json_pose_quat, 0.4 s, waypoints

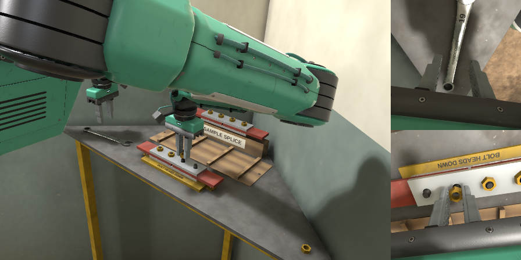R 521 -23 928, 0 0 -100, 0 100 0, 18. L 507 343 933, 0 0 -100, -98 -20 0, 40. Base. Camera -83 -532 1403, 71 55 -45, 63 -78 4
{"right": {"position": [0.521, -0.023, 0.928], "rotation": [0.002, -0.002, -1.000, 0.000], "gripper": 0.018}, "left": {"position": [0.507, 0.343, 0.933], "rotation": [0.000, 0.776, -0.631, 0.000], "gripper": 0.040}, "base": [0.000, 0.000, 0.000]}

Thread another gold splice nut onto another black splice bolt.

{"right": {"position": [0.522, -0.022, 0.917], "gripper": 0.014}, "left": {"position": [0.507, 0.344, 0.933]}}
